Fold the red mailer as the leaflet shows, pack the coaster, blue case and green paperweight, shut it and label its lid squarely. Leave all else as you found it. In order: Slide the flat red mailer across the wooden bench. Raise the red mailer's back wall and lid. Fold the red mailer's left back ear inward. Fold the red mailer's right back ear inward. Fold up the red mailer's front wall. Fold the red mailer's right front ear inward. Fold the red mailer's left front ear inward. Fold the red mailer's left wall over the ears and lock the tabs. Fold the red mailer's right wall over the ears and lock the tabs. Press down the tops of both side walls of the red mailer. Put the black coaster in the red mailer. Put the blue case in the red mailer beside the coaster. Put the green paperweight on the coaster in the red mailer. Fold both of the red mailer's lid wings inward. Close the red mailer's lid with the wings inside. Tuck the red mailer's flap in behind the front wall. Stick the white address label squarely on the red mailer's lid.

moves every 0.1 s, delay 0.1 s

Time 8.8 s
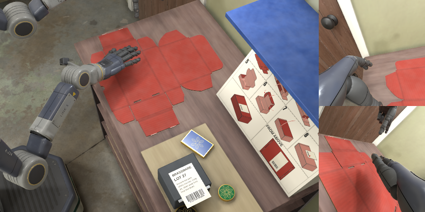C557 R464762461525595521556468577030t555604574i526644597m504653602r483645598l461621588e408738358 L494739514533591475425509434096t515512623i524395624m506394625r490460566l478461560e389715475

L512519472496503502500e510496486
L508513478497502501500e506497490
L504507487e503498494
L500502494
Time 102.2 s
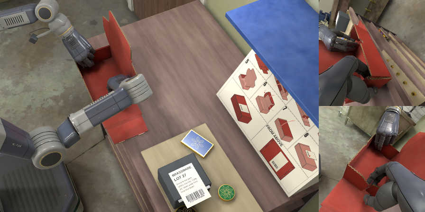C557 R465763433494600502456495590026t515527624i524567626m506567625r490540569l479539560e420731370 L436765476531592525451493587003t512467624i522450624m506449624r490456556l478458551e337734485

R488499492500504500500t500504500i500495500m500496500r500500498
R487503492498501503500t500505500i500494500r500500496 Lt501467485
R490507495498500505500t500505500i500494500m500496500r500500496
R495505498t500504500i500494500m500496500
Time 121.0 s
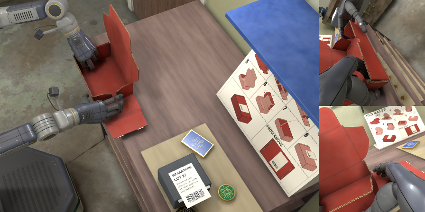C557 R454760434521552583598485485096t515485622i521608623m504609624r487610620l472605602e352736354 L435768477517597518451493587013t515475624i522450619m506442622r490457560l479461555e342731490

Lt500497500i500475507m500492504r500502508l500500504
Rl500502499 Lt500493499i501486506m500496502r500502502l501501502
Rl499504498 L499512502t500488498i502492505m500500501r500501498l501500499
L499505501t500483496i502495504m500503500r500500497
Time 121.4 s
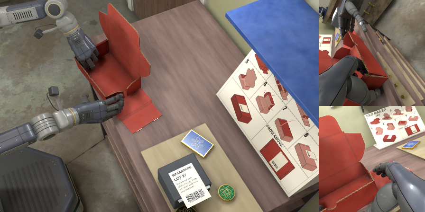C557 R454760434521552583598485485096t515485622i521608623m504609624r487610620l472605602e352736354 L436768478517597518451493587015t516473624i521446620m506440623r490458566l479461559e342731490

Rl500500499 L499496500r500500497l501500497
L498488500501501495500t500487496i501495503m500501499r500500497l501500498
L496482501503501487500t499492498i501495502m500498500r500500497l500500498
Rl500500501 L496485500502500489500t498497499m500499501l500500498e483506490
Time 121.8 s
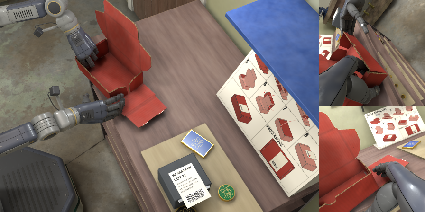C557 R455760435520553583598486485096t515485622i521608623m504609624r488610620l472606600e352736354 L435765478522596519451494587010t518466623i523441623m506442623r490457564l479460556e339732488

Rl500499501 Lt497499500i501498501m500499501r500500497l500500498
Rl500500501 L500498500500500499500t498498500l500499499
Lt499498500i500499501m500499501r500501499l500499500
R499500499t500502501i500498501m500497501r500497501l500499501 Lt499499500i500498501r500502500l500500502
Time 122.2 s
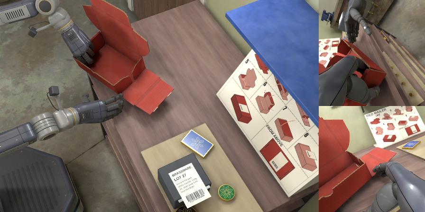C557 R454760434520553583598485485096t515485622i521608623m504609624r488610620l472606601e352736354 L435762478528594520451496587013t516468624i523439624m506440624r490457561l479460554e338733488

R486496489t500504501i500499500m500498500 Lm500499501r500502501
R472492477t500501501i500499501m500498501r500499501 Lm500499500r500502501l501501502
R477488470496494502500t500502501m500499500r500499501e487489468 Lt499499500r500501501l501500502
R491483470491486504500t500507502i500497501m500498501e508500470 Lr500501501
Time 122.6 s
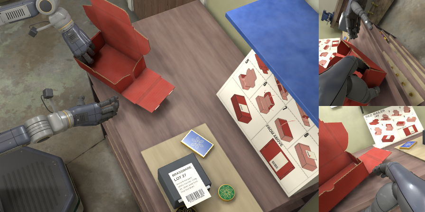C557 R447758428519553582598486486096t515487623i521608623m504607625r488608621l472605602e345731346 L435762479528594520451497587015t516469625i523438625m506439625r490459563l479461556e337733488

R502479474489481505500t500501500i500498500m500499500e520509485 L500500499500501500500r500501501l500500502
R512478476489480506500e534518506 L501501499500502502500r500500501
R520476478488479506500i500500501m500501500e551524523 L500502499500502504500t499498499r500500501
R527479480487478506500i500498501 L499501499500503506500
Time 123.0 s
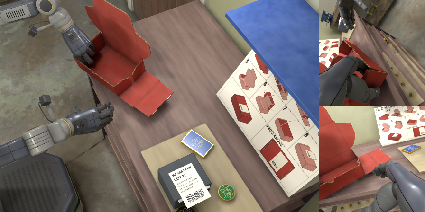C557 R449749416493567574599494515096t515489623i521605624m504606625r488606622l472605602e360738347 L435762478527594519452495588017t516470625i523437625m506439625r490459564l479461558e339732490

R533484481487478506500i500498501 L499501499500504506500t498500499i500499500m500497500r500500502l500500501
R538489484487478506500i500501500 L500502498500503506500r500501502
R541494487486477507500 L500502498499503506500
R537497490487479506500 L500501498499504505500t498499500
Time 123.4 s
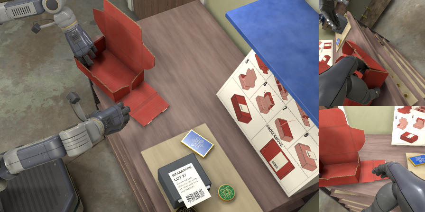C557 R463744408464577553588508547096t515488623i521605624m504607625r488606622l472605602e398741363 L435764478518597518457491590019t515471624i523437625m506436625r490460567l478461559e344728494

R520497495493488503500 L499501497500507503500
L499501495500509501500t501500500
L499501495500509500500t501500500
L499501495500510500500
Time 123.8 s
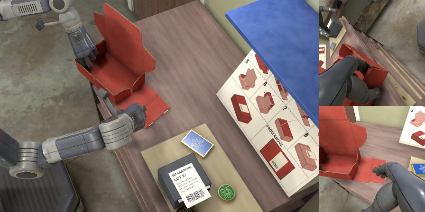C557 R471743406454579539579517559096t515488623i521605624m504607625r488606622l472605602e408738365 L435764476516597516468490594019t515471624i523436625m506436625r490460567l478461559e347726496

L500502496500510500500
L501502496500509500500
L501502495500509500500
L500502495500509499500
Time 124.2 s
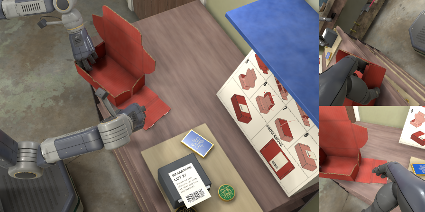C557 R471743406454580539579517559096t515488623i521605624m504607625r488606622l472605602e408738365 L435765474518597513482490598019t515471624i523436625m506436625r490460567l478461559e351724497

L499503497t499499500
L499504499i501500500
L499504500
L499504500t500506500i501493500m500494500
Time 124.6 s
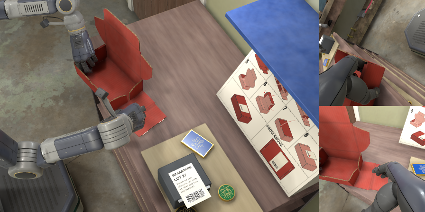C557 R470743406454580539579517559096t515488623i521605624m504607625r488606622l472605602e408738365 L436766473520597512488490599019t515471624i524436625m506436625r490460567l478461559e351724497

Lt500516500i501482500m500485501
Lt500520499i501477500m500483500
Lt500513500i501474500
Lt500505500i500477500r500500499
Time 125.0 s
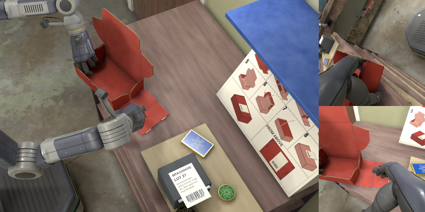C557 R470743406454580539579517559096t515488623i521605624m504607625r488606622l472605602e408738365 L436767474520597512488491599050t515487624i524425624m506420625r490460567l478461559e351724497

Li500483499m500499500
Lt500499500
Li500493500
Li500497500
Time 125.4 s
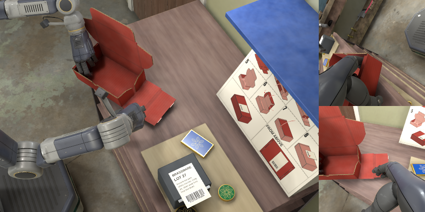C557 R470743406454580539579517559096t515488623i521605624m504607625r488606622l472605602e408738365 L435767474520597511488491599061t515489624i523409624m506418625r490460566l478461559e351725497

Li500499501
Li501501501
Li501503501
Li501504501
Li500505501
Li500506501
Li500507501
Ri501500500r500498500 Li500508501
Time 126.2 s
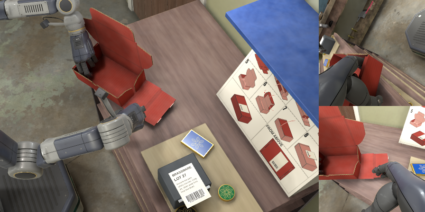C557 R470743406454580539579517559096t515488623i521605624m504607625r488606622l472605602e408738365 L436767473520597511488492599059t515489624i524412625m506418625r490460566l478461559e351725497

Ri502500500m501500500r500475500l501490505 Li500509500
Rr501445483l504460505 Li500510500
Ri502501500m502500500r502442457l507438483 Li500510500
Rr502465451l505450458 Li500510500
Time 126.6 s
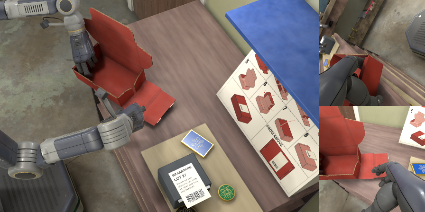C557 R470743406454580539579517559096t515488623i523606624m505607625r489550602l476560605e408738365 L436767473520597510488492599057t515489624i524416626m506418625r490460566l478461559e351725497

Rr501490465l502478457
Rl500498475
Rl501500494
Rr500500498l501500498 Li500505499
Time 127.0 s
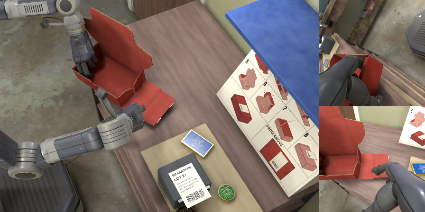C557 R470743406454580539579517559096t515488623i524605625m506607625r490540567l479538562e408738365 L435767473520597511488492599055t515489624i524420626m506418625r490460566l478461559e351725497

Rl501500498
hold
Li500502500
Rl500501499
Li501500501
hold
Li501499501
Li500498500
hold
Li500497500
hold
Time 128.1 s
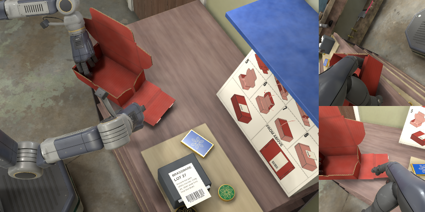C557 R470743406454580539579517559096t515488623i524605625m506607625r490540566l479539559e408738365 L435767473520597511488491599055t515489624i524420625m506418625r490460566l478461559e351725497

Li500497501
Li500496501
hold
hold
Li501495500
hold
hold
Li501494500
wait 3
Li500494501
hold
Li500493501
Li501493500
hold
Li501493500
Li501493500
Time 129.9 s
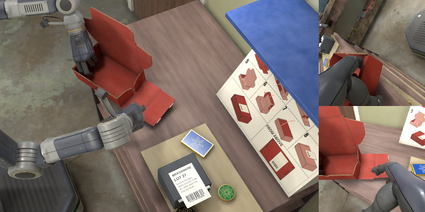C557 R470743406454580539579517559096t515488623i524605625m506607625r490540566l479539559e408738365 L435767474520597511488491599056t515489624i523418625m506418625r490460566l478461559e351724497

hold
Li501492500
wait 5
Li500492500
hold
hold
L501500499
L502497499
L502493499501500500500
L503489499
L502482500i500505500
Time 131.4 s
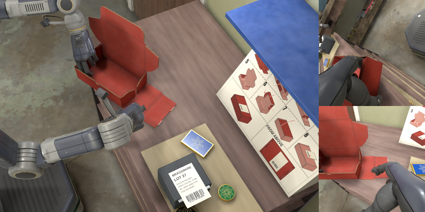C557 R471743406454580539579517559096t515488623i524605625m506607625r490540566l479539559e408738365 L436765473519597512489490599059t515489624i524411625m506418625r490460566l478461559e353723498

L501478500500499500500t500506500i500501500m500494500
L501480500500494499500t500512500i500494500m500488500e499495505
L500485500499487498500e492501501
L499488499498481497500
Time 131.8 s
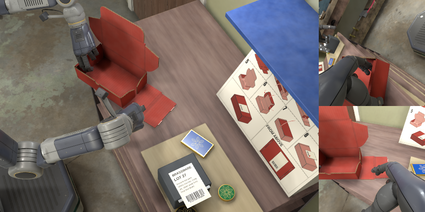C557 R471743406454580539579517559096t515488623i524605625m506607625r490540566l479539559e408737365 L437756474519597513482490598073t515497625i524408626m506409625r490460566l478461559e352722500

L499488499498477496500
L499487499498475495500
L499487498498475495500
L498489497498475496500
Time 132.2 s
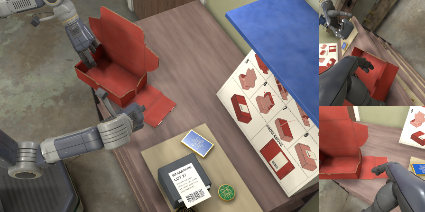C557 R470743406454580539579517559096t515488623i524605625m506607625r490540566l479539559e408738365 L437751474520596517448496586080t515501624i524406626m506406625r490460566l478461559e345728494

L498491496499477496500
L498494497499486497500
hold
hold
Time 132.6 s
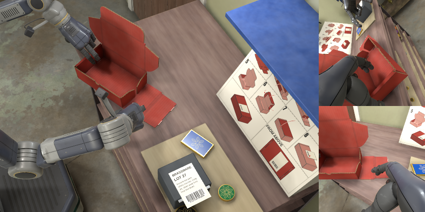C557 R470743406454580539579517559096t515488623i524605625m506607625r490540566l479539559e408738365 L437748473520596520427501569080t515501624i524406626m506406625r490460566l478461559e342732488

hold
hold
hold
L498500499
hold
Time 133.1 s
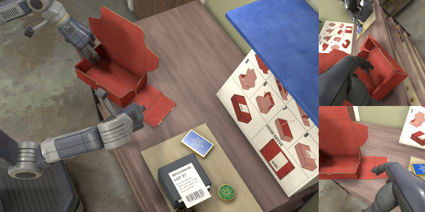C557 R471743406454580539579517559096t515488623i524605625m506607625r490540566l479539559e408738365 L437748473520596520428501569080t515501624i524406626m506406625r490460566l478461559e341732488

hold
hold
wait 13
Rt500514502i500491501m500491500 L513489497499488502500t500508500i500491500m500491500
Rt500518502i500487501m500488500 L528480493497475503500t500511499i500488499m500488500
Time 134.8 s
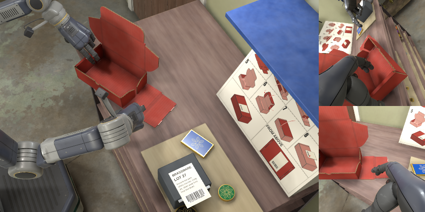C557 R470743406454580539579517559096t515491623i524602625m506604625r490540566l479539559e408738365 L439746472517596521423500563085t515503624i524403626m506403625r490460566l478461559e344731489

Rt500516501i500488500m500489500 L535489486496471502500m500490500
Rt500511500i500490500m500488500 L535505483495472501500
Rt500512500i500489500m500488500 L525523487496474501500e519502488
Rt500515500i500489500m500488500 L512537494497477501500e503509484
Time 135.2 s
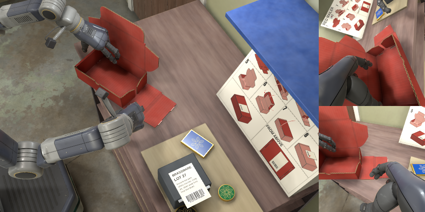C557 R471743406454580539579517559061t515511625i524586626m506587625r490540566l479539559e408738365 L453748467505598519403500526096t515512623i524394624m506394625r490460566l478461559e358729488

Rt500512500i500489500m500488500 L503544498498486500500e491513483
Ri500488500m500488500 L499543500
Rt500502500i500494500m500495500 L498535501
Rt500501500i500496500m500495500 L499526501
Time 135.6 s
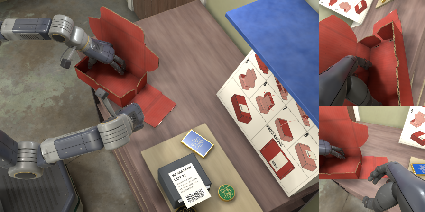C557 R470743406454580539579517559035t515522625i524572626m506574626r490540566l479539559e408738365 L453766466502598518401500514096t515512623i524394624m506394625r490460566l478461559e354734482

Rt500506499i500497499m500497499r500500499 L499517501
Rt500501500i500498500m500497500r501500500 L497512500
L496512499500505502500t501500500
L496512498500510502500t502500500
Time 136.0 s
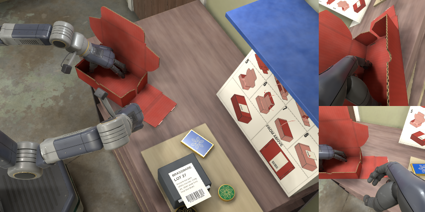C557 R470743405454580539579517559031t515524624i524570626m506571625r491540566l479539559e408738365 L454768466505598518401502517096t514512623i523394624m505393625r490460566l478461559e352734480

Rr499500500 L495512498500513502500
L494512498500514503500m503500501
L494512498500514503500m503499501
L494512497500514502500t499498501
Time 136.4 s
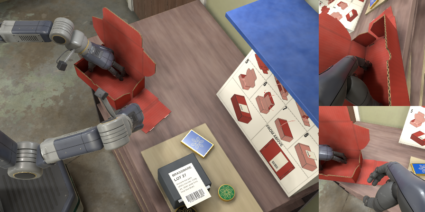C557 R470743406454580539579517559032t515524625i524570626m506570626r490540566l479539559e408738365 L453768466508598517406502534096t517514623i523394624m504394625r490460566l478461559e351734483

L494512497500514502500t498498501i502500500m504499501
L494512497500514503500t498497501e499495509
L494512497500514503500t498497501m505498501e501494510
L494512497500513503500t497497501
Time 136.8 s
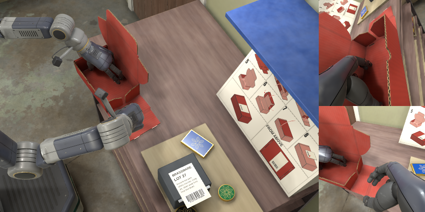C557 R470743406454580539579517559032t515524625i524570626m506570626r490540566l479539559e408737365 L452768464512598516414502551096t517513623i524394624m505394625r490460566l478461559e350732486

L495512498500509503500
hold
Lt497498500m504499501
Li501501500
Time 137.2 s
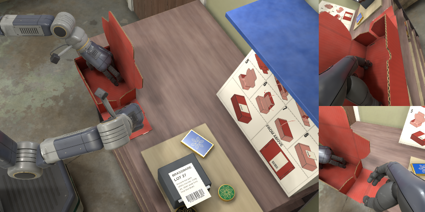C557 R470743406454580539579517559032t515524625i524570626m506570626r490540566l479539559e408737365 L451768464513598515417502556096t516513623i524394624m506394625r490460566l478461559e351731487

R499501497500499499500t500497500i500504500m500503500
R492508478503495491500t500488500i500512500m500512500 L496512499500504503500t497497501
R484516458506490484500t500480500i500519500m500519500 L494512498500505503500t496496501m505499501
R482520449507487481500t500475500i500524500m500524500 L493512498501505503500i500501500
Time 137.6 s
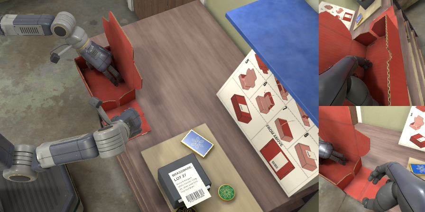C557 R467747396461583540576504565055t515512625i524582626m506582626r490540566l479539559e401740362 L451768464513598514418502557096t515512623i525394624m506393625r490460566l478461559e350731487

R483524450507486480500t500476499i500523499m500524500 L494512497501505503500i500503501
R487533455507486479500t500484497m500516499 L495512498i499505501
R491542463507487480500t500493498i500507498 Lt500498500i499506502
R497550476506487480500 Lt501498500i499506502m504501500
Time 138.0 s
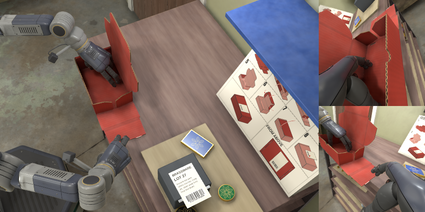C557 R462761376480588544558475577096t515488623i524605625m506606625r490540566l479539559e391742358 L450768463514598514420503559096t512512623i524395624m506392625r490460566l478461559e350731487

R502556488506486479500i500501500 Lt502498500i499508502
R505557499506486479500t500499500 Li499509502m503502500
R505554510506487479500 Lt502496501i500510503
R500540524506487479500 Li500513504m502503501
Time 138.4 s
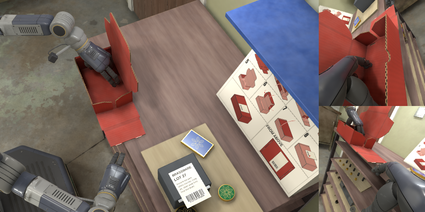C557 R464786376498586551530452583096t515487623i524606624m506606625r490540566l479539559e394742358 L450768463513598514420503560096t512512622i523396624m508392625r490460566l478461559e350731487

R496524533506488481500 Lt504496501i500513503
R496509524504492488500 Lt505496501m501503501
R498498509 L497512500501501503500m501503501
Lt506496501m500504501
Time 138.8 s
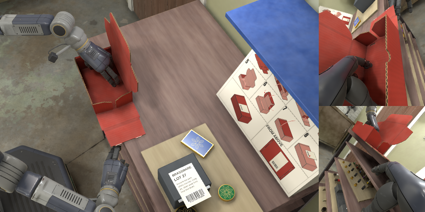C557 R463791385507582556510443582096t515488623i524606624m506606625r490540566l479539559e394742358 L450768463514598514420503560096t513512622i523397625m508393625r490460566l478461559e350731488

hold
Lt506495502i501512503
Lm500503501
Lt506495502m499503501
Lt507496501
R501488500500499500500t500502500m500499500 Li502511502
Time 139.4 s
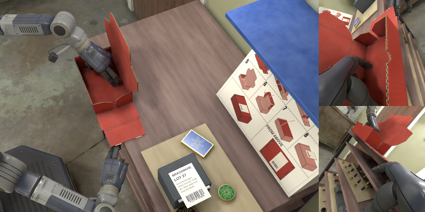C557 R463791385507582556511443582096t515488623i524606624m506606625r490540566l479539559e393742358 L451768463514598513421503561096t514512622i522398625m508394626r490460566l478461559e350731488

R502466501500497500500t500510503i500495502m500494501r500500499l500500499
R502452504498493500500t500522504i499488503m500487501r500500497l500500497 Lm499503500
R501448509497490500500t501534504i499482504m500481500 Lt507496501
R502450516496489500500t501526501r500500497l501501497 Lm499503500
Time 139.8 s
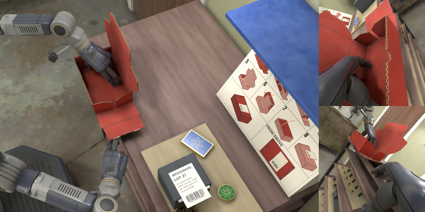C557 R464772387502584554503446584068t515510627i523594627m506592626r490540564l478539557e395741358 L450768463514598514421502561096t514512622i523397625m507395625r490460566l478461559e350731488

R502455523496489500500t501524497i500486500m500488499r500500497l501501498 Lt508497501i502512503
R498461527496489499500t501509497i500493499m500496499r500500497l501501498 Lm499501501
R491467528497490497500t499489498i501496498m500496500r500500502l500500503
R490478522499493497500t499476499i501507497m500507500l500500503 Lm499499501
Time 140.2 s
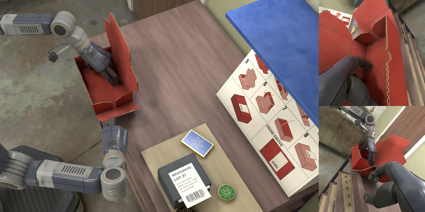C557 R463755397495587549488451586039t516526625i523581627m506580625r490540561l479540555e400740360 L451768463514598513421503561096t514512622i523398625m506396626r490460566l478461559e350731488

R494491511t499475499i501512498m500515500 Lm499499500
Rm500517500r500500502l500500501 Lm500499500
R500500500t500492500m500513500r500500502 Lm500499499
Rl500499501 Lt507496500m501499499
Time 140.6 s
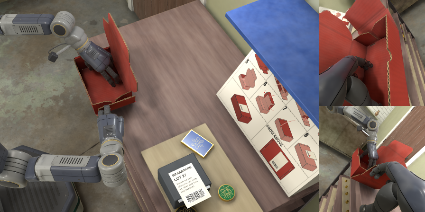C557 R461752400495587549485451586077t515502624i524592625m506596625r490540565l478540558e399741360 L450768463514598513421503561096t516512622i524398625m506395626r490460566l478461559e350731488

Lt506496501
R501499502500499500500t500503500i500497500m500499500l501499501
R502494515499496498500m500496500 Lt504496501
R503489529499493496500t500504500i500495500m500492500
